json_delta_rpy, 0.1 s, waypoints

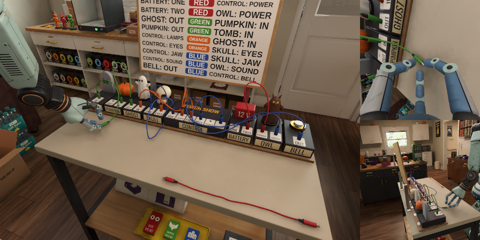R 457 173 34, 59 -16 -79, -75 24 -61, 21, tips 0 -19 146, 16 9 146, -16 9 146. Base. Camera -40 -362 491, 77 30 -56, 36 -93 0

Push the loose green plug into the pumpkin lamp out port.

{"arm": {"position": {"x": 7.1, "y": -1.2, "z": -1.1}, "rotation": {"roll": 0.3, "pitch": -0.2, "yaw": -0.4}, "thumb": {"thumb_x": 0.0, "thumb_y": -0.1, "thumb_z": -0.3}, "index": {"index_x": 0.3, "index_y": 0.1, "index_z": 0.1}, "middle": {"middle_x": -0.3, "middle_y": 0.1, "middle_z": 0.1}}}
